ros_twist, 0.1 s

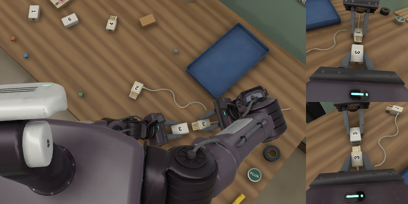R 369 -330 20, -21 66 -72, 95 31 0, 34. L 335 -227 19, 25 -74 -62, -95 -31 0, 37. Base. Camera -19 -172 1321, 33 3 -94, 10 -99 1

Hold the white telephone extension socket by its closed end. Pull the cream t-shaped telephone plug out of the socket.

right_twist: {linear: {x: 0.031, y: -0.090, z: 0.082}, angular: {x: 0.00, y: 0.00, z: 0.00}}
right_gripper: {position: 0.000}
left_twist: {linear: {x: -0.002, y: 0.004, z: 0.001}, angular: {x: 0.00, y: 0.00, z: 0.00}}
left_gripper: {position: 0.027}
cmd_vel: {linear: {x: 0.000, y: 0.000}, angular: {z: 0.00}}
